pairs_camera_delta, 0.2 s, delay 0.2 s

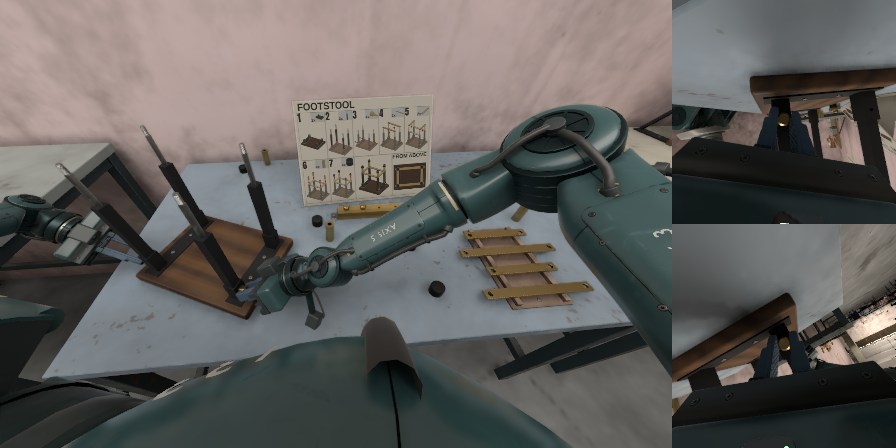R -180 137 463, -82 32 46, -31 43 -85, 16. L -449 72 524, 83 44 33, 30 -86 41, 17. Base. Head 10 46. Camera 485, 0 -70 -72

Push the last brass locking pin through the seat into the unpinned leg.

R: position x=-2 y=+0 z=+0 rotation rx=+0.0 ry=+0.0 rz=+0.3 grip=+15 | L: position x=+3 y=+1 z=-1 rotation rx=+0.0 ry=+0.6 rz=+0.0 grip=+14 | base forward=+0 left=+0 turn_left=+0.0
